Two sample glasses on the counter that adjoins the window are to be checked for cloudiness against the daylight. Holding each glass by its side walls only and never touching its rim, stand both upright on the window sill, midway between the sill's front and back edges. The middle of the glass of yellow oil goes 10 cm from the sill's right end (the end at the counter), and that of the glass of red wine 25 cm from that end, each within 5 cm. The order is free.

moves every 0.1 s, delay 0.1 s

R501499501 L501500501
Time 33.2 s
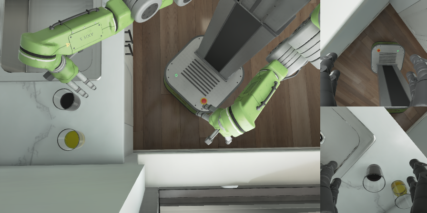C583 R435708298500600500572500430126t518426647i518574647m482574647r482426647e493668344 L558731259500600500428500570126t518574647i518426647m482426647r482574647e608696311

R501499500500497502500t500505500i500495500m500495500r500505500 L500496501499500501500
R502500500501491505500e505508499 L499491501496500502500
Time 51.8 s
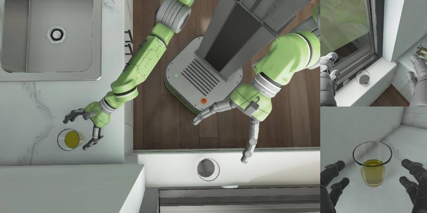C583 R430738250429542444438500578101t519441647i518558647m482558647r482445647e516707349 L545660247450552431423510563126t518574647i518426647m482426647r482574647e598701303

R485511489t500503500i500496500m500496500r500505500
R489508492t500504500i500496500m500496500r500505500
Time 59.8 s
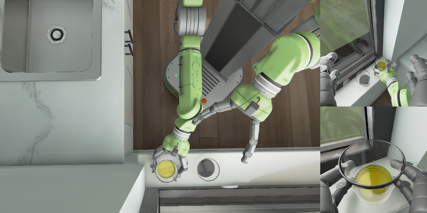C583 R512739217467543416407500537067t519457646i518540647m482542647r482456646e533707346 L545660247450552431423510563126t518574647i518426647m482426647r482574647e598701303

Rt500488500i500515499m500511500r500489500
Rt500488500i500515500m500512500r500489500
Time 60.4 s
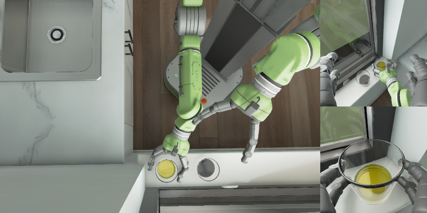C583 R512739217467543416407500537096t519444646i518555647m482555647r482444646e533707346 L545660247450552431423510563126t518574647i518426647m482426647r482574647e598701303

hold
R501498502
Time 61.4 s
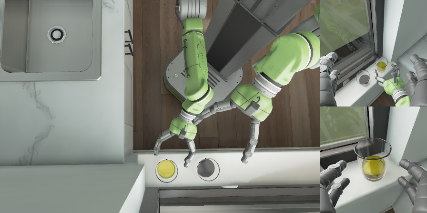C583 R519730235467543416407500537096t519444646i518555647m482555647r482444646e534706366 L545660247450552431423510563126t518574647i518426647m482426647r482574647e598701303

R508489522
R505493514
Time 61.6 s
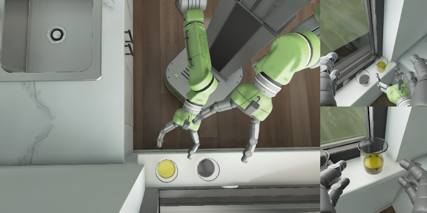C583 R521727241467543416407500537096t519444646i518555647m482555647r482444646e534705371 L545660248450552431423510563126t518574647i518426647m482426647r482574647e598701303

R503496506
hold
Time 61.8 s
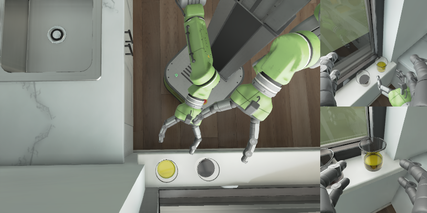C583 R522726243467543416407500537096t519444646i518555647m482555647r482444646e534705372 L545660248450552431423510563126t518574647i518426647m482426647r482574647e598701303

hold
R500500501
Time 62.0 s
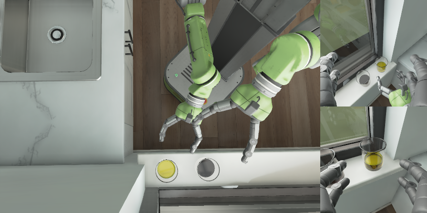C583 R522725243467543416407500537096t519444646i518555647m482555647r482444646e534705372 L545660247450552431423510563126t518574647i518426647m482426647r482574647e598701303

hold
hold
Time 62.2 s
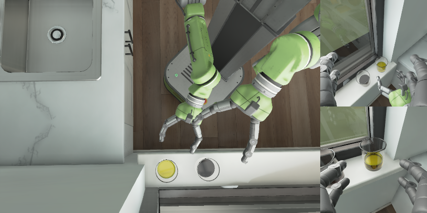C583 R522726243467543416407500537096t519444646i518555647m482555647r482444646e534705372 L545660247450552431423510563126t518574647i518426647m482426647r482574647e598701303

hold
hold
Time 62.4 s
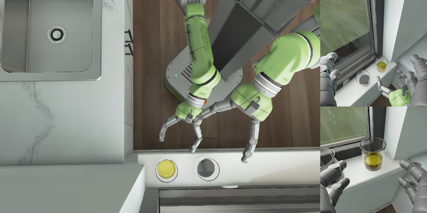C583 R522726243467543416407500537096t519444646i518555647m482555647r482444646e534705372 L545660247450552431423510563126t518574647i518426647m482426647r482574647e598701303

hold
hold
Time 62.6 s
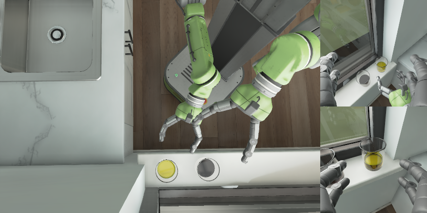C583 R522726243467543416407500537096t519444646i518555647m482555647r482444646e534705372 L545660247450552431423510563126t518574647i518426647m482426647r482574647e598701303

hold
hold
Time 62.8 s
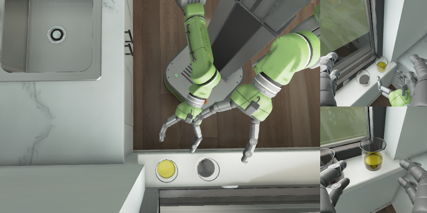C583 R522726243467543416407500537096t519444646i518555647m482555647r482444646e534705372 L545660247450552431423510563126t518574647i518426647m482426647r482574647e598701303

hold
hold
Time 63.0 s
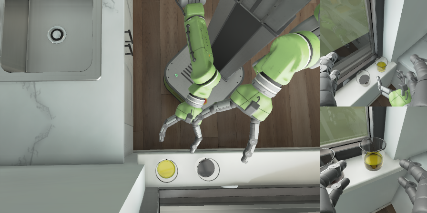C583 R522726243467543416407500537096t519444646i518555647m482555647r482444646e534705372 L545660247450552431423510563126t518574647i518426647m482426647r482574647e598701303

hold
hold
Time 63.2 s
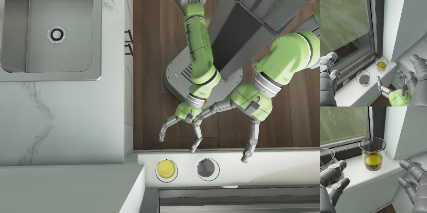C583 R522726243467543416407500537096t519444646i518555647m482555647r482444646e534705372 L545660247450552431423510563126t518574647i518426647m482426647r482574647e598701303

hold
hold
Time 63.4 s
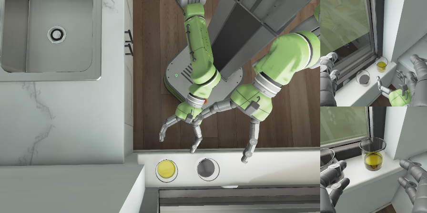C583 R522726243467543416407500537096t519444646i518555647m482555647r482444646e534705372 L545660247450552431423510563126t518574647i518426647m482426647r482574647e598701303

done
